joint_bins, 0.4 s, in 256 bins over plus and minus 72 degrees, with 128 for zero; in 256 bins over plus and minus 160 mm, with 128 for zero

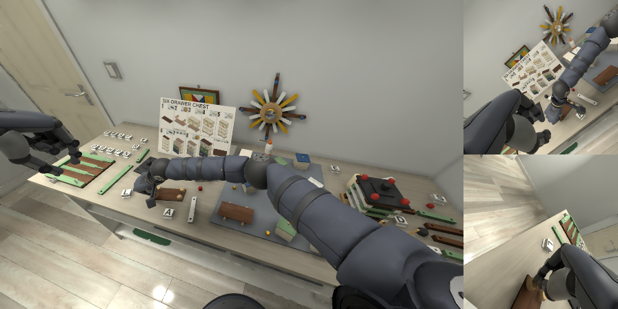R joints 74 -7 -94 60 66 -40 -7, 572 213 32, 26 -3 -96, 24 97 4, 0, tips 9 48 121, 17 49 124, 7 44 66, -10 41 59, -21 41 53. L joints 133 74 -97 122 108 -76 17, 416 247 367, 1 0 -100, -82 57 -1, 6, tips 15 -32 124, 16 -62 125, 6 -44 74, -10 -40 66, -21 -39 60. Torso joints 702. Base. Head -14 42. Camera 129 -20 581, 73 -18 -66, -24 -97 0

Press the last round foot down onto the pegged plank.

128 128 128 128 128 128 128 0 126 112 139 124 145 140 128 128 129 128 129 128 128 128 129 128 128 128 128 128 128 128 17 128 128 128 128 128 128 128 128 128 128 128 128 128 128 128 128 128 128 128 128 128
